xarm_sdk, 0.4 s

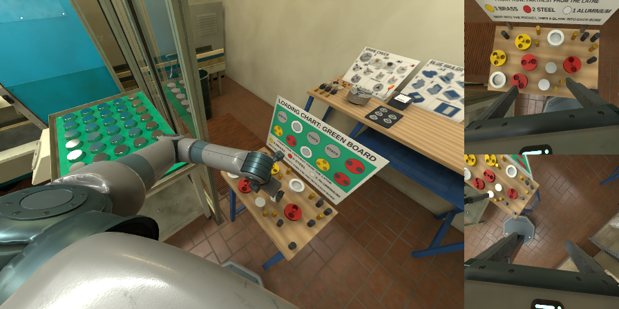R 333 -361 484, 0 0 -100, 0 -100 0, 128. L 465 50 170, 33 -10 -94, -30 -96 -1, 128. Base. Head 25 50. Camera 125 31 763, 58 27 -77, 42 -91 0
right.set_servo_cartesian([332.9, -360.9, 484.0, -179.8, 0.0, 0.0])
right.set_gripper_position(850)
left.set_servo_cartesian([464.8, 50.0, 170.0, -179.6, -20.4, -17.3])
left.set_gripper_position(850)
base.move(0.0, 0.0, 0.0)
head.move(25.0, 49.9)

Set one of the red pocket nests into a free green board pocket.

right.set_servo_cartesian([333.0, -360.7, 484.0, -179.8, -0.1, 0.0])
left.set_servo_cartesian([479.5, 70.2, 169.9, -180.1, -18.6, -16.7])
left.set_gripper_position(407)
base.move(-0.2, -0.1, 0.0)
